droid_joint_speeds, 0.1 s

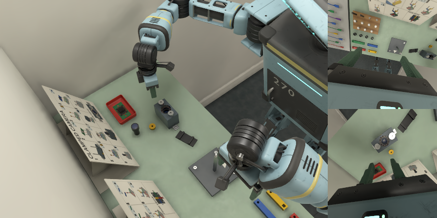R joints 102 72 -85 107 90 -92 57, 431 -407 211, 0 0 -100, 37 93 0, 46. L joints 115 22 -70 83 98 -115 65, 485 116 405, 0 0 -100, 0 -100 0, 110. Torso joints 489. Base. Camera 761 294 1208, -26 -50 -83, -81 58 -9

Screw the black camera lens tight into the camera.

[0.16, -0.43, 0.00, -0.63, 0.03, -0.09, -2.04, 0.58, 0.06, -0.01, 0.02, 0.01, 0.02, -0.03, 0.02, 0.00, -0.012, 0.000, 0.000, 0.00]
